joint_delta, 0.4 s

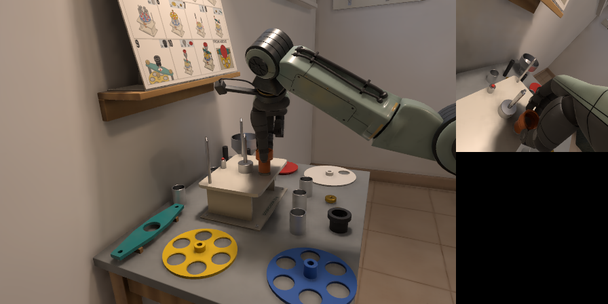R joints 18 15 105 -36 -104 58, 533 -261 155, 0 0 -100, 0 -100 0, 35, tips 20 29 148, 31 83 150, 8 83 150, -14 51 67. Torso joints 657. Camera 500 439 397, 17 -93 -32, -99 -15 -6

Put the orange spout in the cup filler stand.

R495500493489503501485t501516496i499492498m500491497r500500500
